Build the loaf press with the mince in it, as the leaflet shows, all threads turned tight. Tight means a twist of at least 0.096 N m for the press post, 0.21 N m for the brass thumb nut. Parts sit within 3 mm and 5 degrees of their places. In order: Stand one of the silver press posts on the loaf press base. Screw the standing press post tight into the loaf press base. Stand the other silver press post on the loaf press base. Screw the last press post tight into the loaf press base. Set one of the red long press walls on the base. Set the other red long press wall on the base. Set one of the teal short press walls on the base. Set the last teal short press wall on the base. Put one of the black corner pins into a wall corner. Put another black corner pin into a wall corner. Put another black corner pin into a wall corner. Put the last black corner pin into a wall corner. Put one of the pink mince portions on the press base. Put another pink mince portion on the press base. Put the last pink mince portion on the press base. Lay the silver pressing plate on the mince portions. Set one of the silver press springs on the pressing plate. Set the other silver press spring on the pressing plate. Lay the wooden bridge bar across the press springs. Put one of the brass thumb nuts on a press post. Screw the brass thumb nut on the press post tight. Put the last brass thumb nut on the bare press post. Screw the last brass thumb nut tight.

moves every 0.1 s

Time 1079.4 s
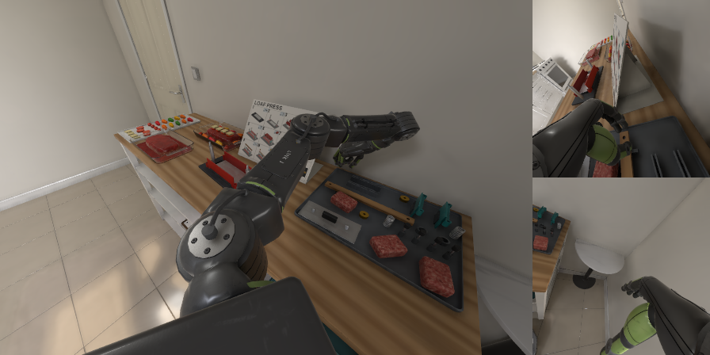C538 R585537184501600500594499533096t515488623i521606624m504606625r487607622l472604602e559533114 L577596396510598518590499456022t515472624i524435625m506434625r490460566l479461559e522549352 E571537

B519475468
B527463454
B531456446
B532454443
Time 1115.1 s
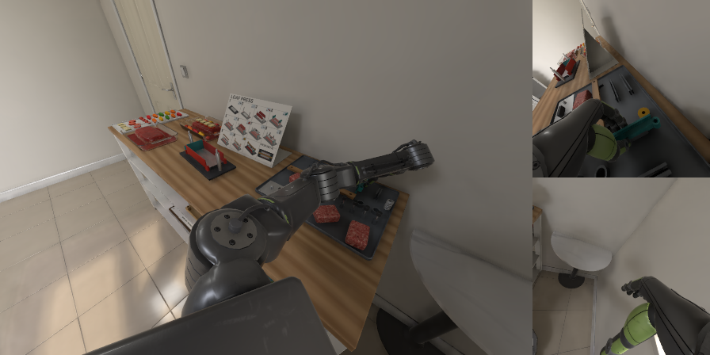C538 R585536184500600500594499533096t515488623i521606624m504606625r487607622l472604602e558533115 L594613389513598515575500434009t515466624i524441625m506442625r490458556l478458551e533578344 E571537

L500500499e505514491
Le506513490
Le507512489
Le507512488
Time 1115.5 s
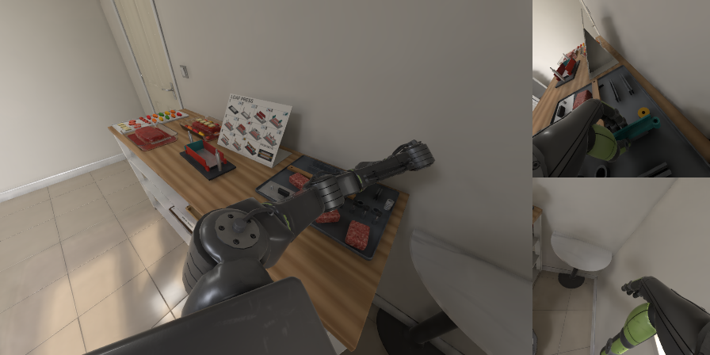C538 R585537184501600500594499533096t515488623i521606624m504606625r487607622l472604602e558533115 L594614389514598515575500434009t515466624i524441625m506442625r490458556l478458551e535584340 E571537

Le507512488
L500497499e507508490
L500488499e508502491
L499478499e513502485
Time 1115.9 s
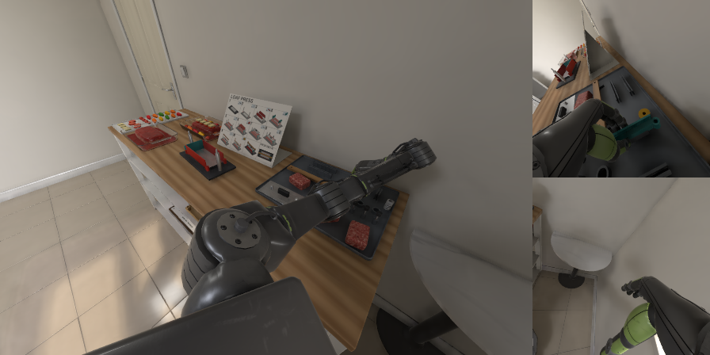C538 R585536184500600500594500533096t515488623i521606624m504606625r487607622l472604602e558533115 L594612389513598515575500434009t515466624i524441625m506441625r490458556l478458551e538587336 E571537

L495471500e518504478
L486470501e516506477
L470470506501501501500e509512480
L455472511e503515486
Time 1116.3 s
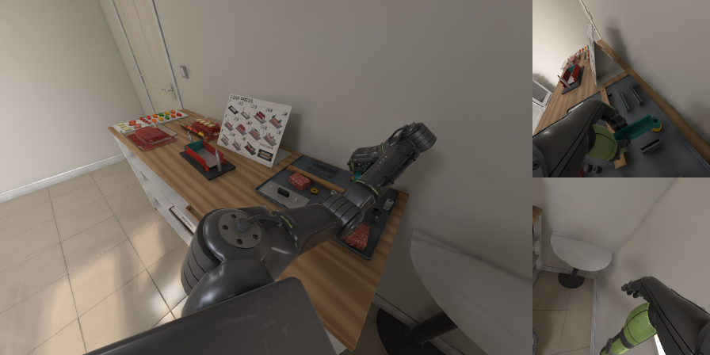C538 R584536184500600500594499533096t515488623i521606624m504606625r487607622l472604602e558533115 L585599391514598515574500433009t515466624i524441625m506442625r490458556l478458551e544590327 E571537

L446476513500500501500e497515493
L442477514e493512500
L442479515e494508501
L442480515501501500500e500502498
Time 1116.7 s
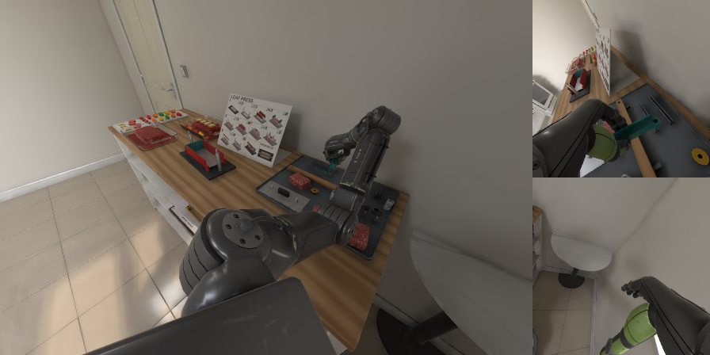C538 R584536184501600500594499533096t515488623i521606624m504606625r487607622l472604602e558533115 L561590396514598514574499432009t515466624i524441625m506442625r490458556l478458551e542595325 E571537

L442480514e503498498
L441481514500501501500e505492500
L441482514e505487504
L441483515e504484507
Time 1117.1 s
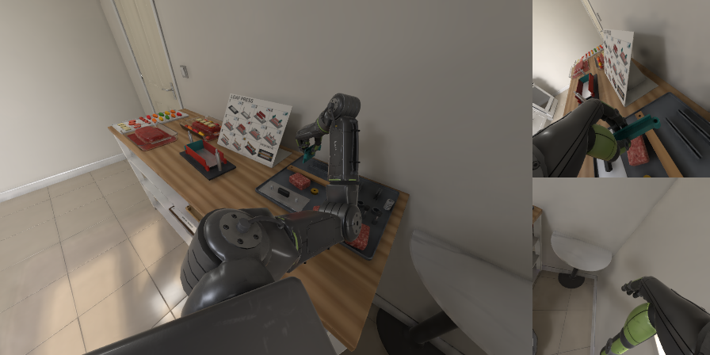C538 R585536184500600500594500533096t515488623i521606624m504606625r487607622l472604602e558533115 L536584402515598514573499431009t515466624i524441625m506442625r490458556l478458551e544592326 E571537

L441483515501501501500e503480510
L441484515e496481517
L440485515501501500500
L440486515
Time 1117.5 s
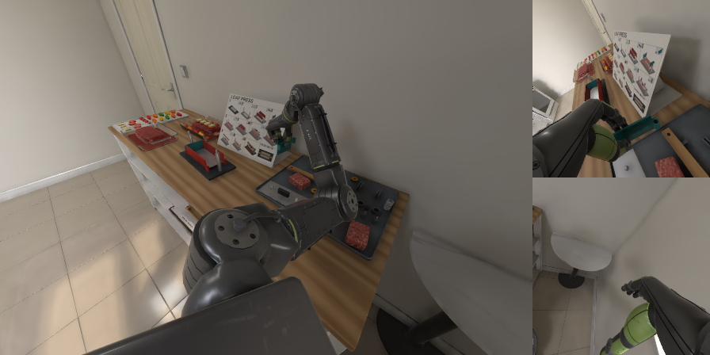C538 R585536184500600500594499533096t515488623i521606624m504606625r487607622l472604602e558533115 L514579408515598514572499430009t515466624i524441625m506442625r490458556l478458551e542585333 E571537

L439487514500501500500
L441489514
L440490514
L441491514501501500500
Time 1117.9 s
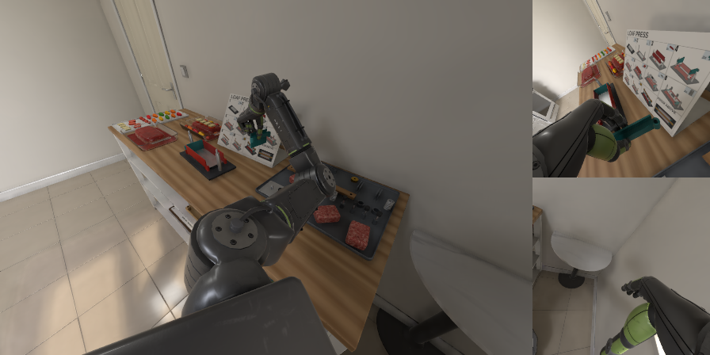C538 R585536184500600500594499533096t515488623i521606624m504606625r487607622l472604602e558533115 L485575415515598514571499429009t515466624i524441625m506442625r490458556l478458551e531579346 E571537

L441493513
L441496513500501500500
L440498514
L441501514500501500500
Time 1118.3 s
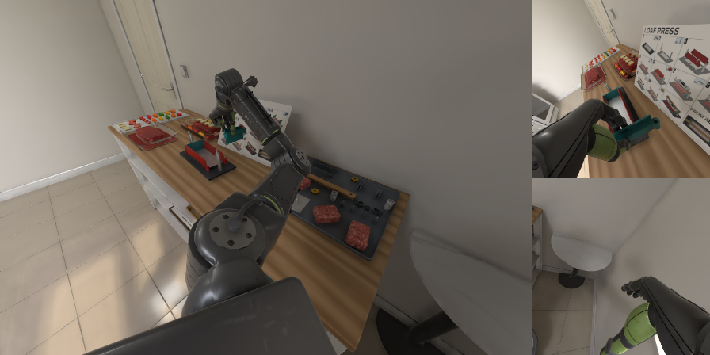C538 R585536184501600500594499533096t515488623i521606624m504606625r487607622l472604602e559533114 L460574421516598513569499428009t515466624i524441625m506442625r490458556l478458551e515572356 E571537

L442508513
L446516512
L456527509501501501500
L469535506
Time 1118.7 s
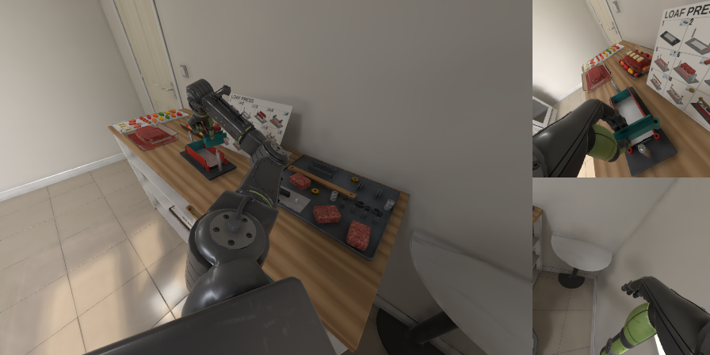C538 R585536184501600500594499533096t515488623i521606624m504606625r487607622l472604602e559533114 L439584426516598513568499427009t515466624i524441625m506442625r490458556l478458551e501570361 E571537

L484535504
L496529501
L501516499
hold
